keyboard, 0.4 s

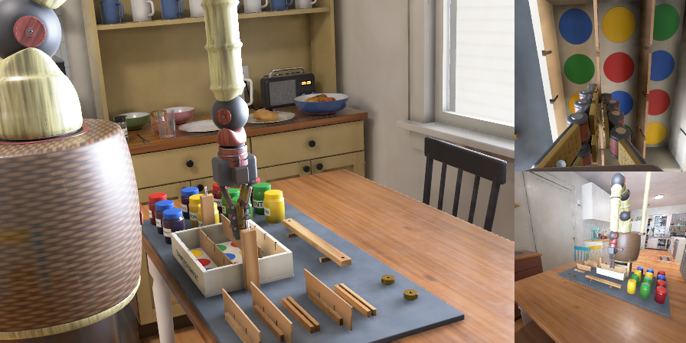R -76 515 1370, 0 100 1, -93 0 -38, 2. Camera 608, -2 26 96, 100 7 0

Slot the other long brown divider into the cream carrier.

> f8 x2
